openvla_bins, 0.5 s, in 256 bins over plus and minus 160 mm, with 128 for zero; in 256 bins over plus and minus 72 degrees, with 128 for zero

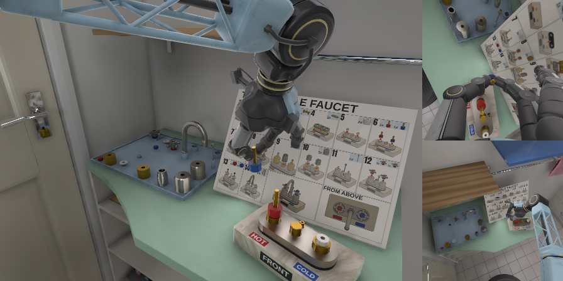R 96 19 562, -4 63 77, 85 -39 37, 4, tips 0 -15 175, 30 95 176, 0 12 178, -30 96 176. Camera 1250, -1 -92 -40

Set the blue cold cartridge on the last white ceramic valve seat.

179 164 70 123 117 129 0 128 128 128 128 128 128 128 128 128 128 128 128
